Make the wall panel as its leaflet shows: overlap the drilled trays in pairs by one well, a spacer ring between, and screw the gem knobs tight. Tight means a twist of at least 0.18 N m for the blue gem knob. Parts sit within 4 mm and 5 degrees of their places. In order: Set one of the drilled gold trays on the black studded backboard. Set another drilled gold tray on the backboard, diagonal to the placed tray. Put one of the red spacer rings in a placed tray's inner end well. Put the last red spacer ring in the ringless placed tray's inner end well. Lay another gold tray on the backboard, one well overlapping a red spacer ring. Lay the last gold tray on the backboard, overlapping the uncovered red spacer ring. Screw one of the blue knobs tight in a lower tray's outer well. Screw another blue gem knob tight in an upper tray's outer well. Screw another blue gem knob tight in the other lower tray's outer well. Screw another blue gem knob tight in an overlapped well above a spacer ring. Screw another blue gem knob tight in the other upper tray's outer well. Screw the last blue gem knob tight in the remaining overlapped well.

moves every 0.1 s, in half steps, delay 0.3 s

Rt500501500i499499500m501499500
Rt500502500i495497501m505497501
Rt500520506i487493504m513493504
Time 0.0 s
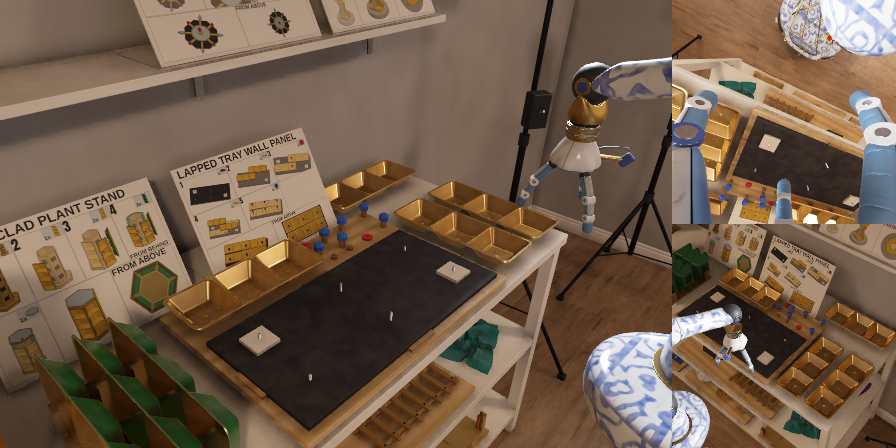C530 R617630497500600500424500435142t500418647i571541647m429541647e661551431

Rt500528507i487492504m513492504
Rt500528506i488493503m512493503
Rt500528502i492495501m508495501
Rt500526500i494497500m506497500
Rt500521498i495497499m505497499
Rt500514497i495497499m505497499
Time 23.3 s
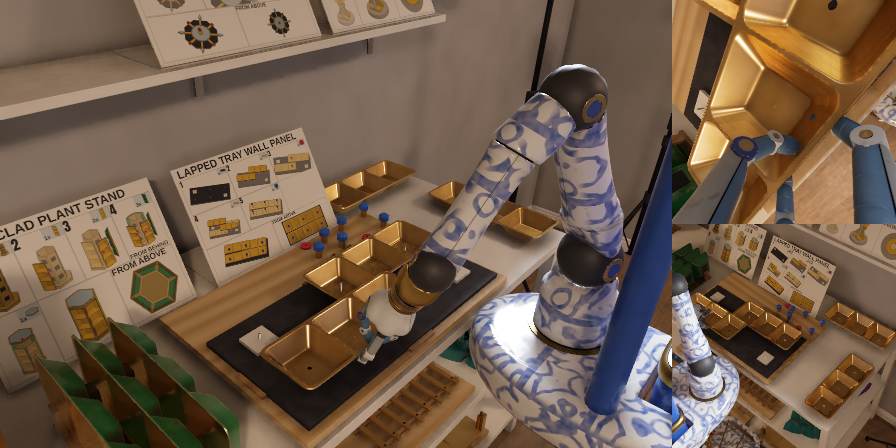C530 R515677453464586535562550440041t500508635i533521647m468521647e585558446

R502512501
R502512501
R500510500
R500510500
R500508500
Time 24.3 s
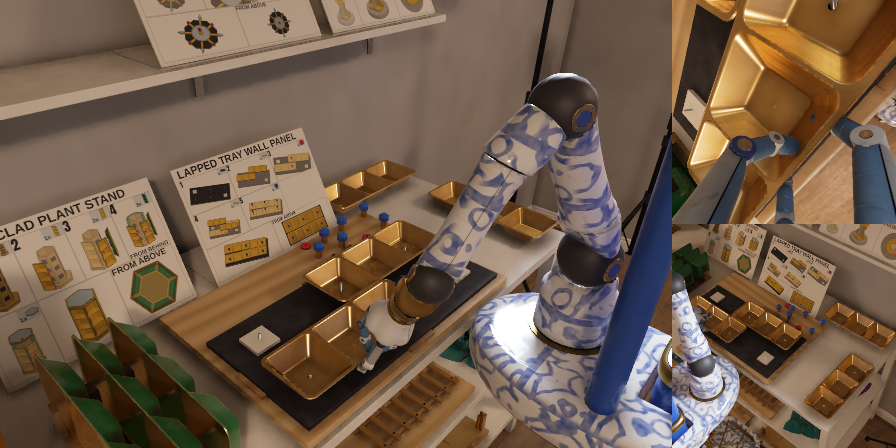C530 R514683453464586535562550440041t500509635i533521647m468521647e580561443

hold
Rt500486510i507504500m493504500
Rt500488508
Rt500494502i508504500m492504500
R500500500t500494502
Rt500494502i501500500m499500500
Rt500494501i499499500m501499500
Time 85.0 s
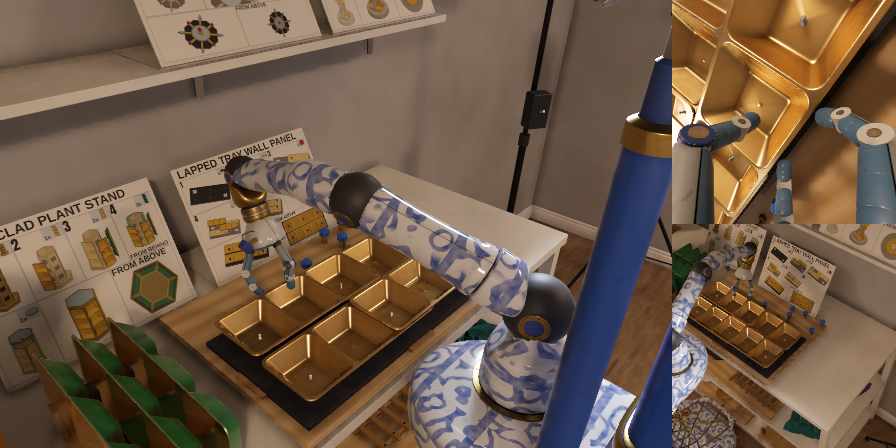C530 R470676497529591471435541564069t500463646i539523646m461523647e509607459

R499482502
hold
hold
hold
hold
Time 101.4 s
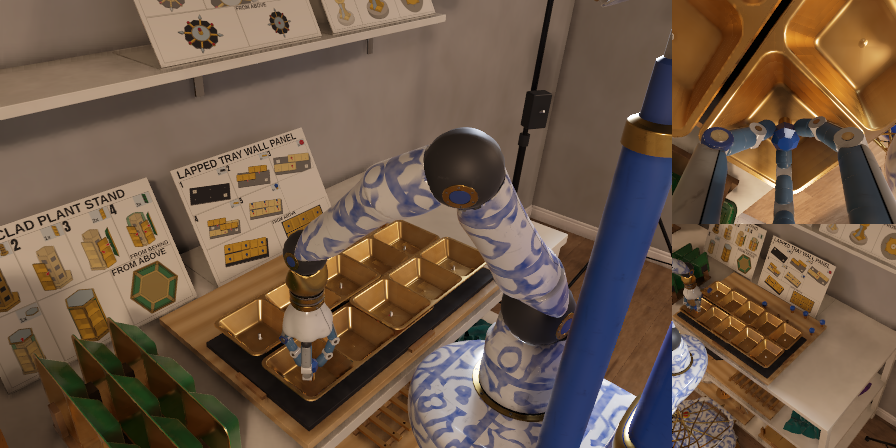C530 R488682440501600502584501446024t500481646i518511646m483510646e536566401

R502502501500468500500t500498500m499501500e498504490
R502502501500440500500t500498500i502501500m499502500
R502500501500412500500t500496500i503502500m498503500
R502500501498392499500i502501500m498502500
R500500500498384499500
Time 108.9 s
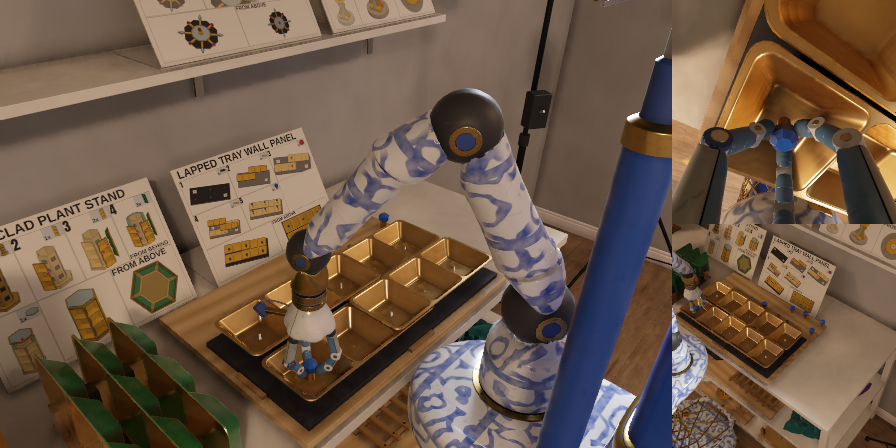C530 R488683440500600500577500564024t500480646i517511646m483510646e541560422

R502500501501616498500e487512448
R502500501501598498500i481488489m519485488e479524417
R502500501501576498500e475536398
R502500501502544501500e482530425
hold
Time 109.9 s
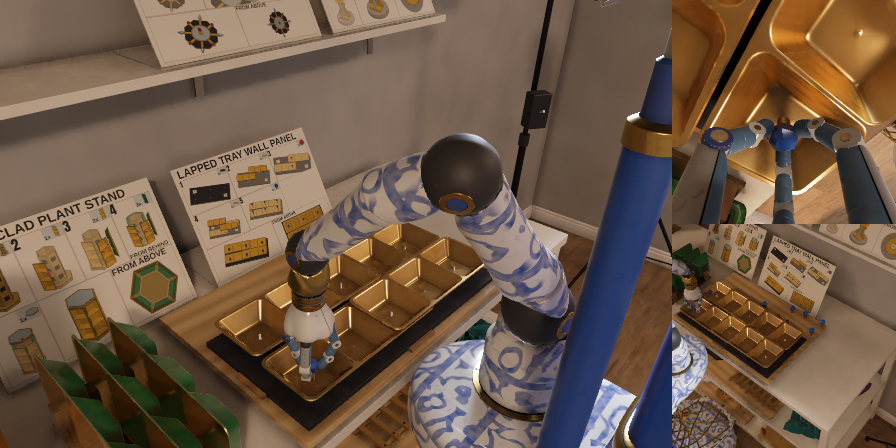C530 R488683440500600500579500439024t500480647i517510646m483509646e535567400

R499500502500490500500t500498500i502500500m499501500
R499500502500468500500i502500499m499501499
R500500500501440498500t500497499i502500499m498501499
R500500500501410498500t500495500i505502500m496503500
R502500501500392500500t500496500m496503500
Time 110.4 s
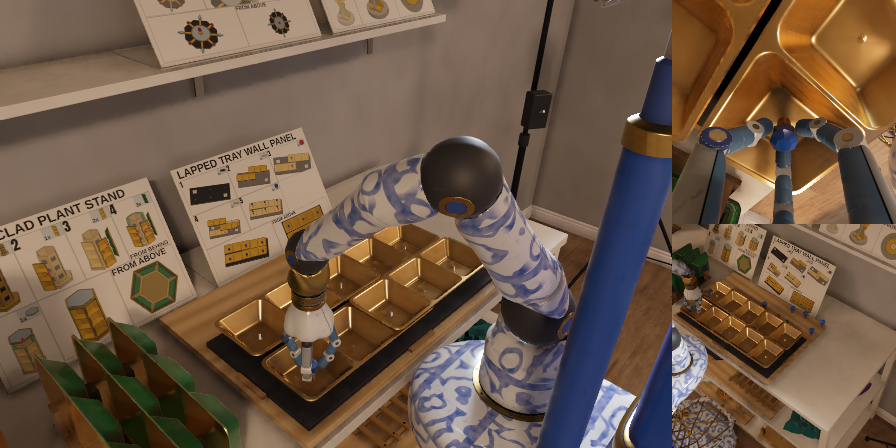C530 R488683440500600500584500445029t500478647i519512647m480510647e535568399

R502498501500382500500
R500498500500380500500m499501500
R500500500500382500500
R500500500498382499500
R500498500500380500500
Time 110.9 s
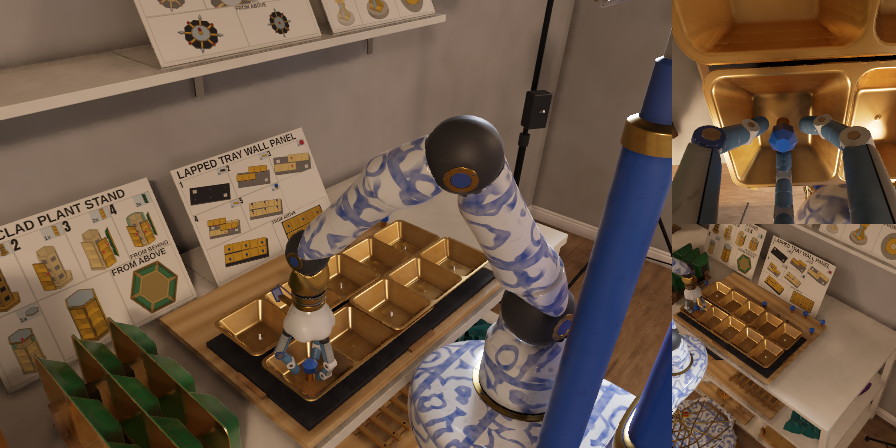C530 R488683440500600501594499533038t500473647i523514647m476513647e537564407

R500498500500382500500
R500498500500380500500
R500500500500380500500
R500500500500382500500
R500500500500382500500
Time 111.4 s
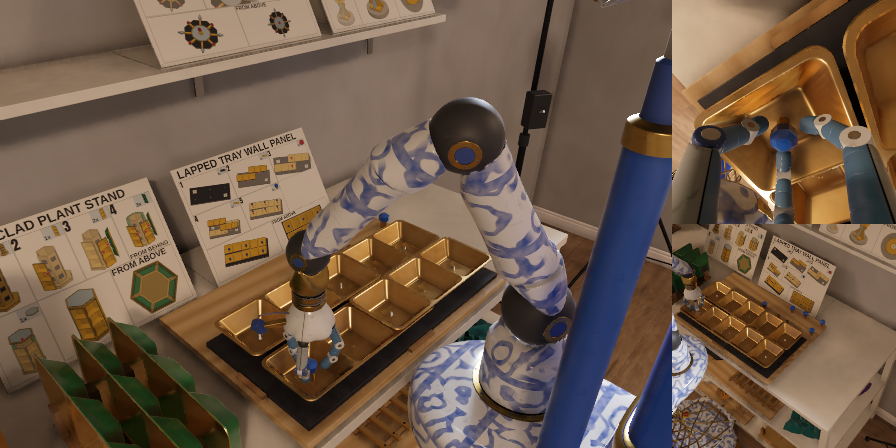C530 R488683440500600501513499599039t500473647i524514647m476514647e540561416

R502500501500380500500
R502500501500380500500e502498519
R500498500500382500500
R500500500501382498500
R499500502501380498500
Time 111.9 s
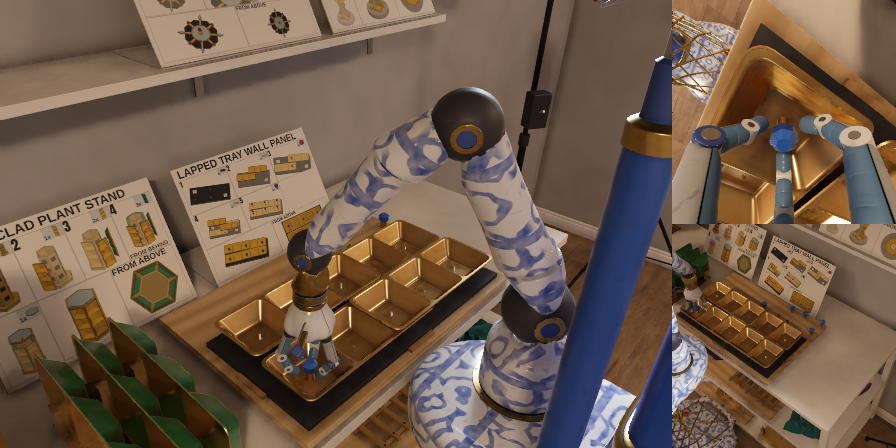C530 R488683440499600500417499556039t500473647i524514647m476514647e541560423

R500500500500380500500
R500500500500382500500
R500498500500380500500
R500498500500380500500
R502500501500382500500
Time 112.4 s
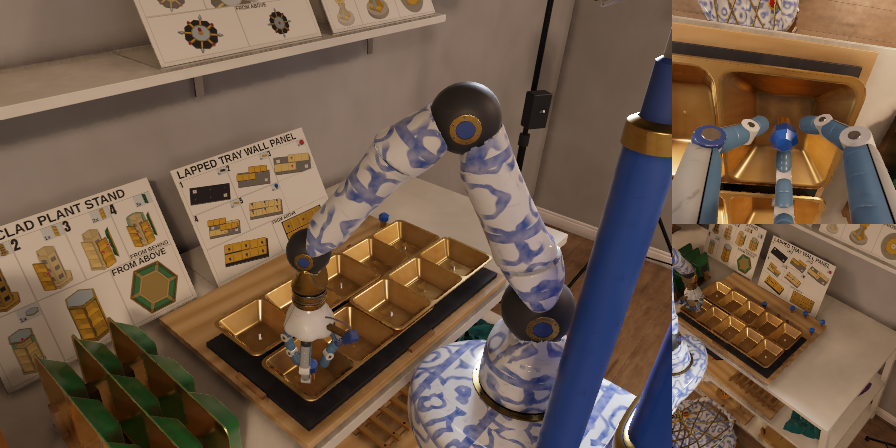C530 R488683440500600500408500462039t500473647i524514647m476514647e542560429

R500500500500382500500
R500500500500382500500e503502517
R500500500500380500500
R500500500500380500500
R500500500499380502500
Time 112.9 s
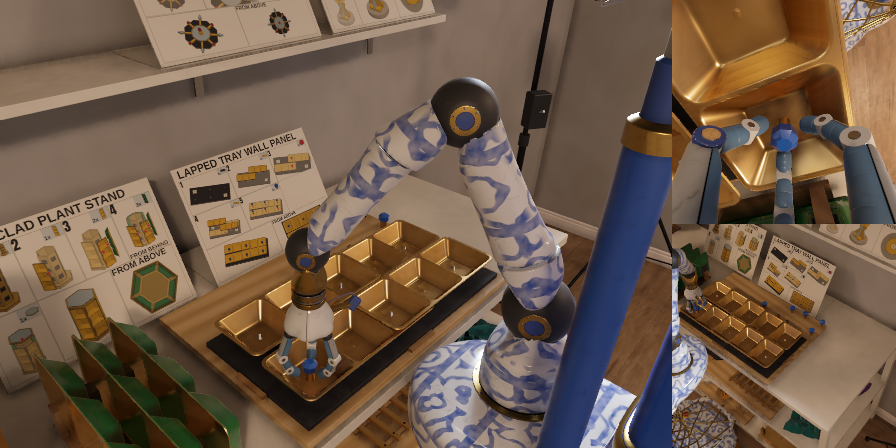C530 R488683440501600499503499400039t500473647i524514647m476514647e543560436

R500500500499380502500
R502500501500382500500
R503500499500384500500e506510543
R501500498500400500500e509516560
R502500501500424500500e512528583
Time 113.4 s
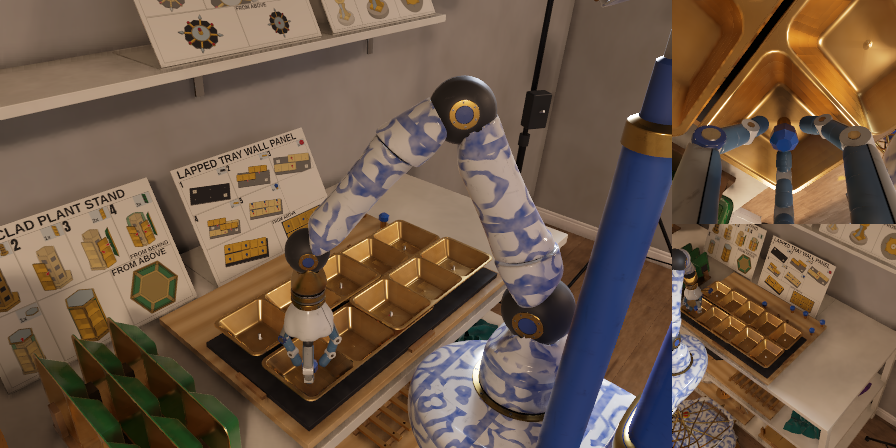C530 R488683440501600500591499459039t500473647i524514647m476514647e544561442

R499498502499458502500e510524567
hold
R499500497500498500500
R499500497500500500500
Rt500504500i498498500m503499500
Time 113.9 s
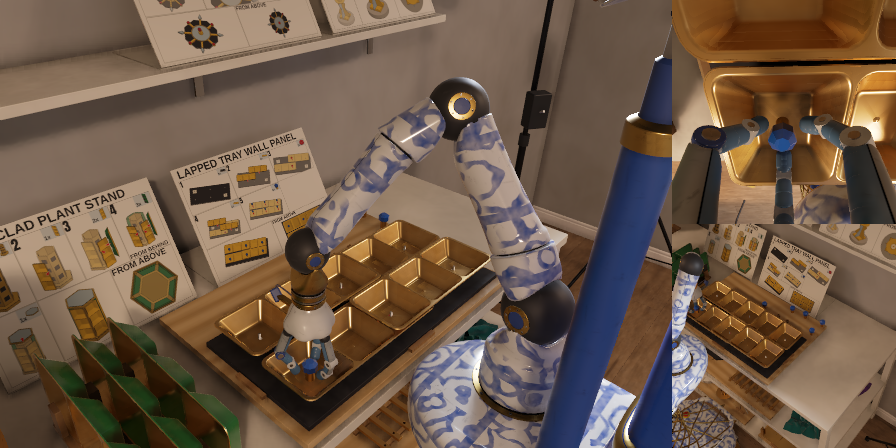C530 R488683440501600501597499525039t500473647i524514647m476514647e546566457

R500500500500502500500t500506500i496497500m505498500
R500500500500504500500t500506500i496497500m505497500e500504509
R500500500500506500500t500506500i495498500m504497500
R500500500500508500500t500506500i495498500m504497500
R500500500500506500500t500501499i495498500m505497500
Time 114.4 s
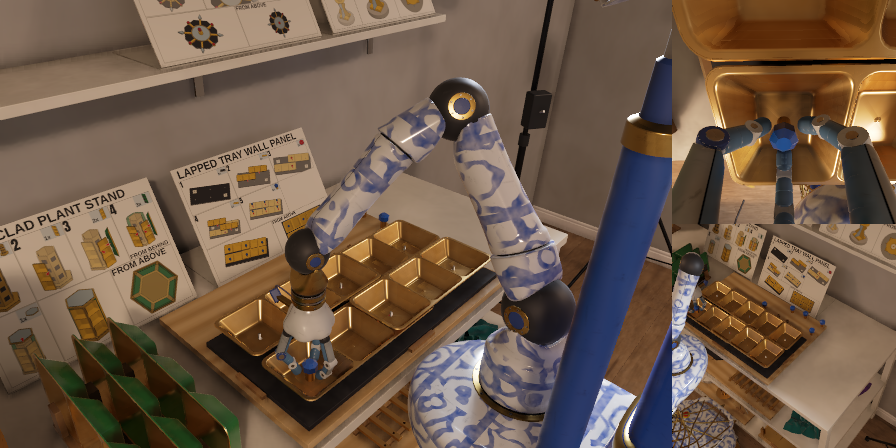C530 R488683440501600501597499525032t500477647i521512647m479512647e546566458

R500500500500510500500t500505497i495497497m505497497
R500500500500532500500t500511495i487492493m513492493
R500500500500558500500t500518492i480489488m519488488
R500500500500586500500t500518492i479489488m520488488
R500498500500606500500
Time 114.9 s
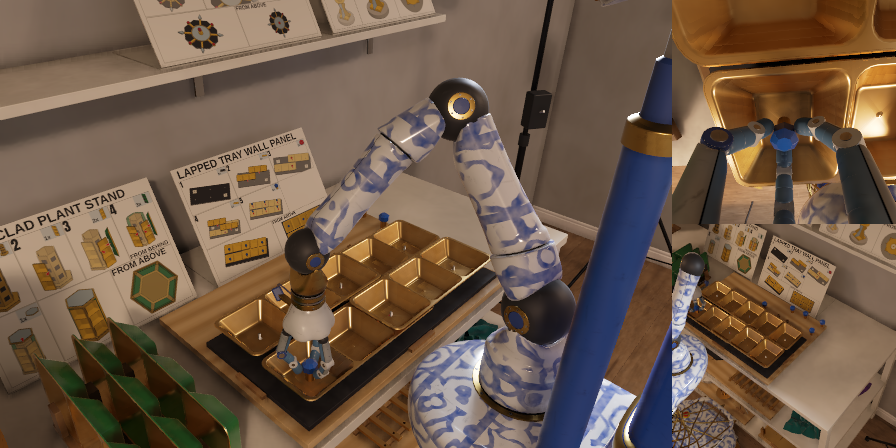C530 R488683440501600501599499516026t500479647i519510647m482511647e546567458

R500498500500614500500m519488489
R503498499500614500500
R503498499498614499500
R501498498498614499500
R501498498500616500500
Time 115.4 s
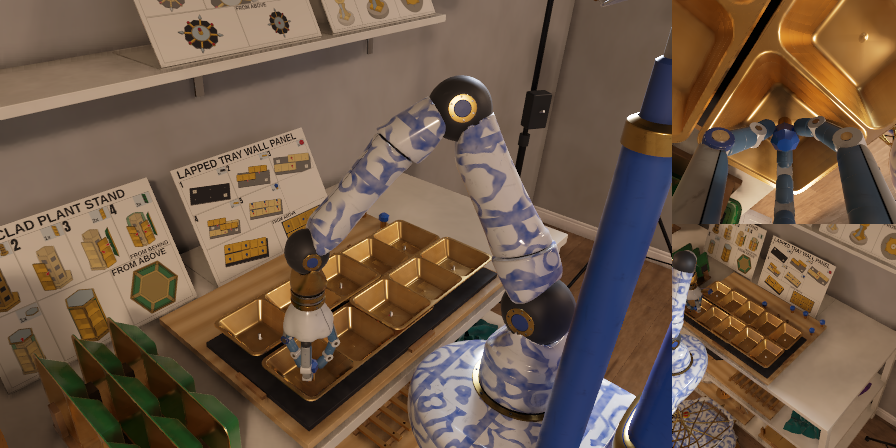C530 R488683440500600500575500434024t500481647i518510646m483510646e545564451

R501498498500616500500
R501498498498616499500
R501498498498616499500
R501500498498614499500
R499500497498616499500
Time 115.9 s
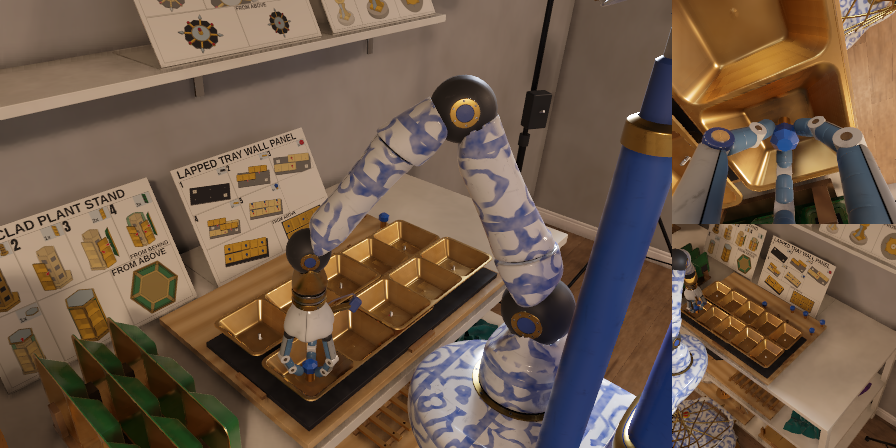C530 R488683440500600500479500402024t500481647i518510646m483510646e544561443

R499498497500614500500
R499498497500614500500
R499500497500614500500
R499500497498616499500
R499498497500616500500
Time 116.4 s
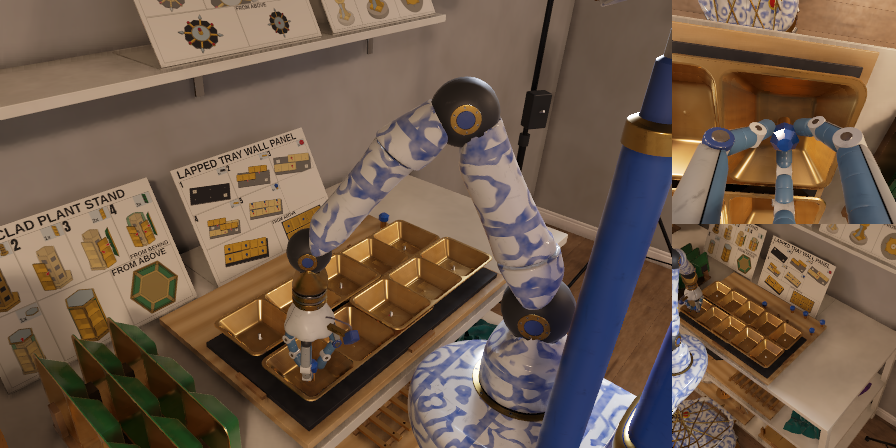C530 R488683440499600500404499471024t500481647i518510646m483510646e543560436

R498498499500614500500
R498500499500616500500
R498500499500616500500
R498498499500614500500
R498500499500614500500
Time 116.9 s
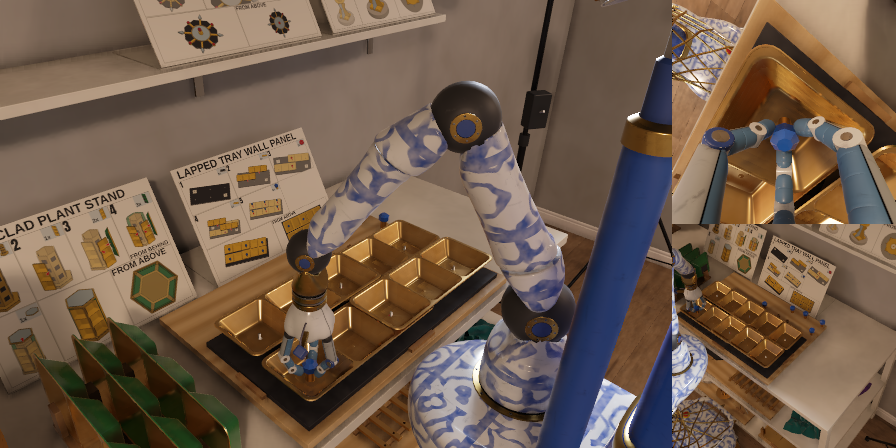C530 R488683440500600500428500570024t500481647i518510646m483510646e542560430

R498500499500616500500
R498498499502612501500
R500500500502596501500
R500500500500580500500
R499498502500570500500
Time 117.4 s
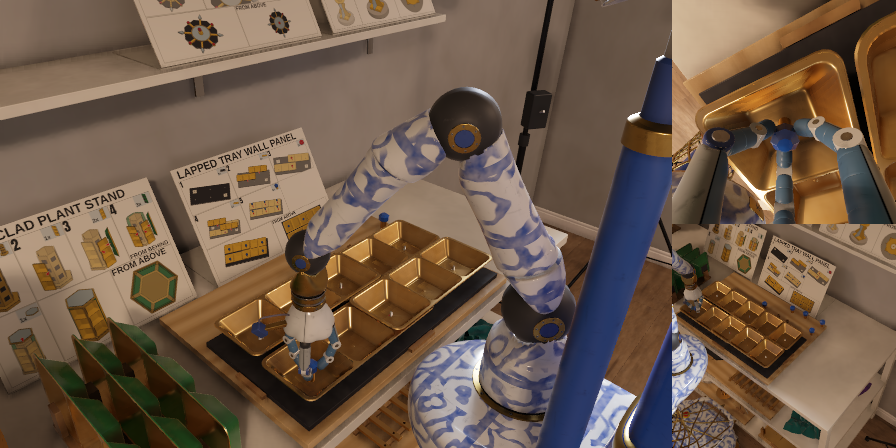C530 R488683440500600500526500597024t500481647i518510646m483511646e541560424

R499498502500564500500t500516492m518486488
R499500502500562500500
R499500502500562500500
R500498500500564500500
R499498502500562500500i477492488m516484489
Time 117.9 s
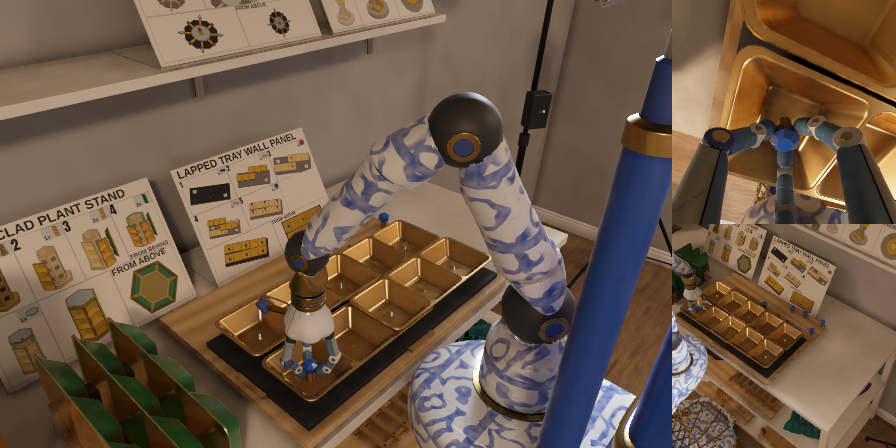C530 R488683440500600500582500557024t500481647i519509646m484511646e540561420

R499500502500546500500
R499498502501530498500i476496488m513481489
R502498501501524498500
R500500500500496500500i475497488m513479489
hold
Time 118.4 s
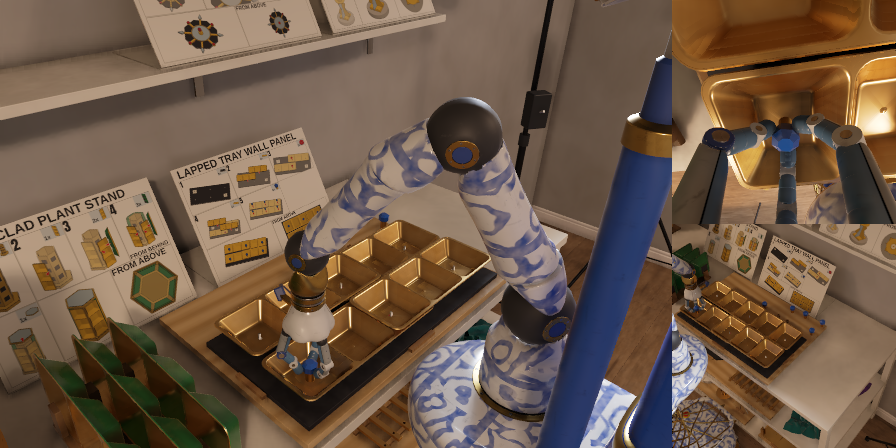C530 R488683440500600500599500511024t500481646i520507646m486514646e539562417

hold
R500500500500502500500t501516493i475497488m513479489
hold
Rt501513494i480495491m512484491
Rt500505498i492499497m505494497
Rt500499500i501500500m500501500
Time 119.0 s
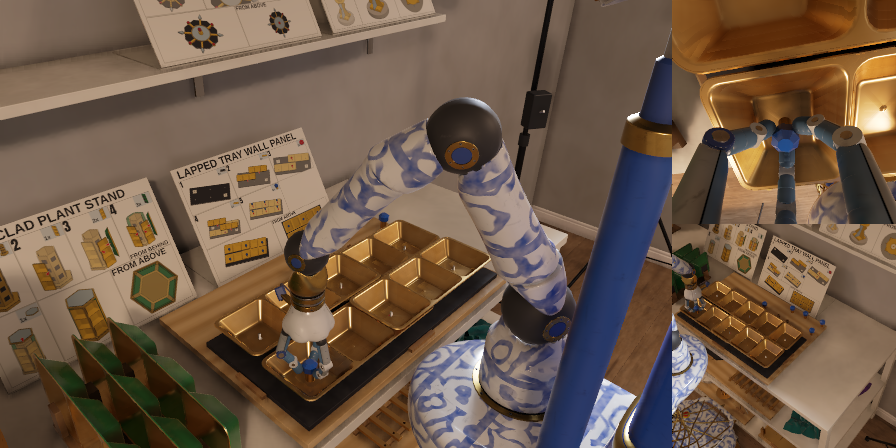C530 R488683440500600500599500511024t500481646i519508646m485513646e539562417

Rt500499500i501501500m499500500
Rt500498500i501501500m498500500
Rt500498500i501502500m498500500
Rt500494500i503503500m495501500
Rt500493500i504505500m493501500
Ri503504500m494500500
Ri501503500
R500496500
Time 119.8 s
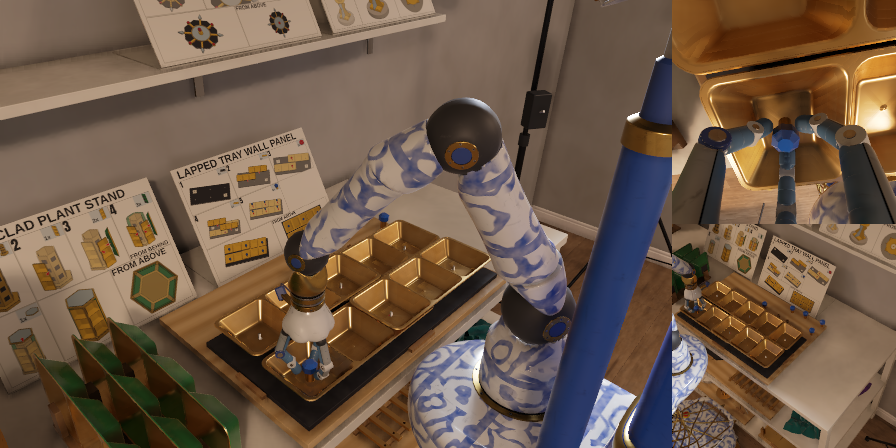C530 R488683440500600500599500511031t500477647i523510646m482515646e539562416

R500480500
R501462503
R500444513500498500500
R498436528500494500500
R496452560500478500500
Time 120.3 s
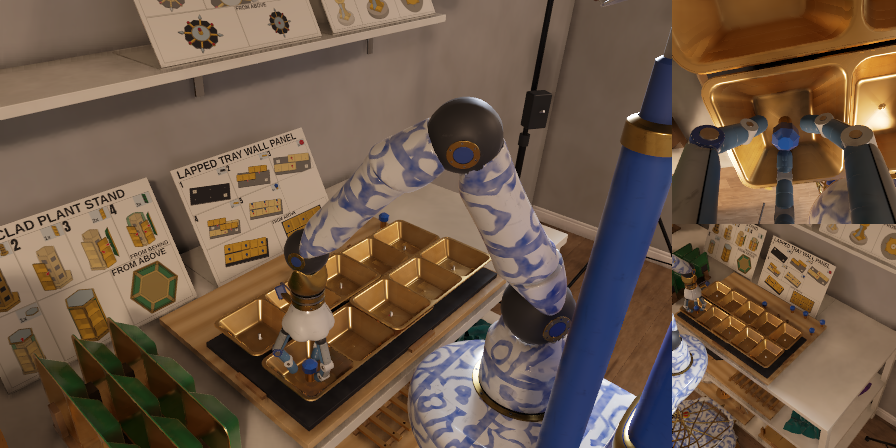C530 R488682440500600500599500510041t500472647i525514646m476515646e540561416

R495474595500462500500
R492490616500452500500
R493496623500452500500
R494500625502452501500
R494500625502452501500
